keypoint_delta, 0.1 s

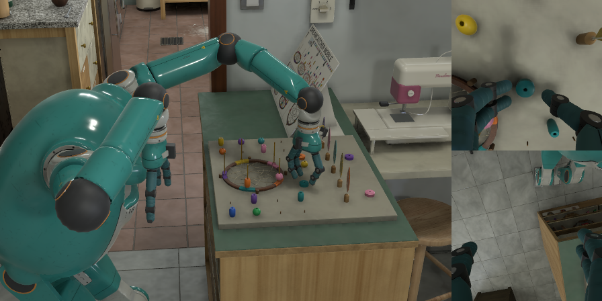R -156 771 1231, 0 100 0, 9 0 100, 126, tips 0 -75 146, 12 74 147, -12 74 147. L 221 945 1617, -1 100 -1, 66 -1 -75, 38, tips 0 28 146, 12 -27 147, -12 -28 147. Base. Camera 1826, 0 47 88, 100 1 0

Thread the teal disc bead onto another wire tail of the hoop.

R500500500 L500514500494500507506500493t500494500i500505500m500506500
